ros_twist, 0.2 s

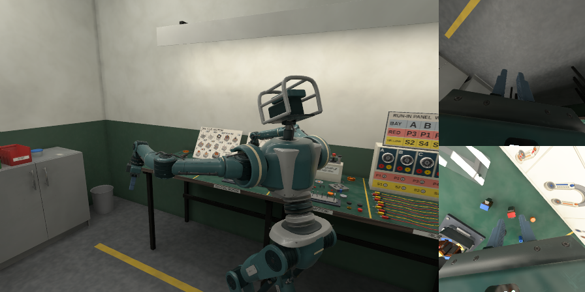R 603 -317 79, 1 0 -100, -6 -100 0, 31. L 495 578 129, 10 24 -96, -96 29 -3, 22. Base. Camera -669 811 611, 82 -53 -23, -54 -84 2

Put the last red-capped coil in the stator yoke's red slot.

right_twist: {linear: {x: -0.009, y: -0.003, z: -0.038}, angular: {x: 0.00, y: 0.00, z: -0.04}}
right_gripper: {position: 0.028}
left_twist: {linear: {x: 0.000, y: 0.000, z: 0.000}, angular: {x: 0.00, y: 0.00, z: 0.00}}
left_gripper: {position: 0.022}
cmd_vel: {linear: {x: 0.000, y: 0.000}, angular: {z: 0.00}}
